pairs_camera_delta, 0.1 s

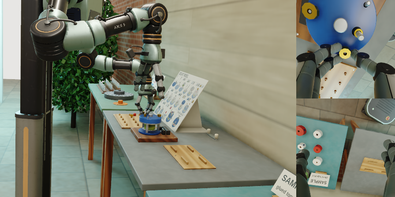R 5 -26 1119, -4 98 18, -47 -18 87, 126, tips 0 -75 146, 12 74 147, -12 74 147. L -21 66 1853, -7 98 18, -83 4 -56, 12, tips 0 17 146, 12 -15 147, -12 -11 147. Base. Camera 519, 7 -98 -18

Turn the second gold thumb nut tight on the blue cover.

R: position x=+0 y=+0 z=+0 thumb thumb_x=+0 thumb_y=+0 thumb_z=+0 index index_x=+0 index_y=+0 index_z=+0 middle middle_x=+0 middle_y=+0 middle_z=+0 | L: position x=+0 y=+0 z=+0 rotation rx=-1.9 ry=+28.7 rz=+5.2 grip=-12 thumb thumb_x=+0 thumb_y=-10 thumb_z=-4 index index_x=+0 index_y=+8 index_z=-3 middle middle_x=+0 middle_y=+4 middle_z=-2 | base forward=+0 left=+0 turn_left=+0.0
